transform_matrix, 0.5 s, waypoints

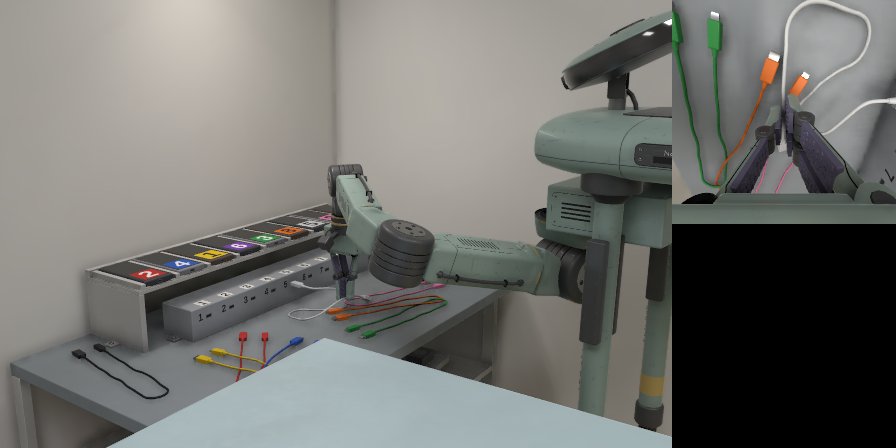R 668 134 48, 0 0 -100, 100 9 0, 3. Base. Camera -376 1259 570, 67 -70 -23, -73 -69 -2
matrix: -0.091 0.996 -0.001 0.668 0.996 0.091 -0.002 0.134 -0.002 -0.001 -1.000 0.048; gripper: 0.003
base: 0.000 0.000 0.000

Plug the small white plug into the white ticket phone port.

matrix: -0.091 0.996 -0.001 0.653 0.996 0.091 -0.002 0.228 -0.002 -0.001 -1.000 0.045; gripper: 0.000
